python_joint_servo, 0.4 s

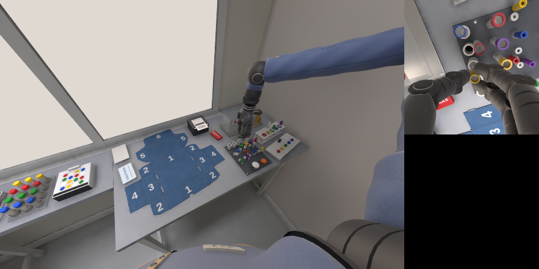R joints 117 50 -127 116 -68 8 -26, 677 -330 101, 0 0 -100, -100 3 0, 3, tips 0 -13 178, 15 13 179, -15 13 179. Torso joints 750. Base. Camera 137 -19 668, 70 -10 -71, -14 -99 0
arm.servo_j([2.044, 0.868, -2.218, 2.033, -1.192, 0.141, -0.448])
arm.gripper.move(0.003)
arm.move_thumb(0.000, -0.013, 0.178)
arm.move_index(0.015, 0.013, 0.179)
arm.move_middle(-0.015, 0.013, 0.179)
torso.move(0.750)
base.move(0.000, 0.000, 0.000)

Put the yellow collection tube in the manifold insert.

arm.servo_j([2.052, 0.869, -2.213, 2.034, -1.200, 0.149, -0.448])
arm.gripper.move(0.000)
arm.move_thumb(0.000, -0.008, 0.176)
arm.move_index(0.015, 0.011, 0.178)
arm.move_middle(-0.015, 0.011, 0.178)
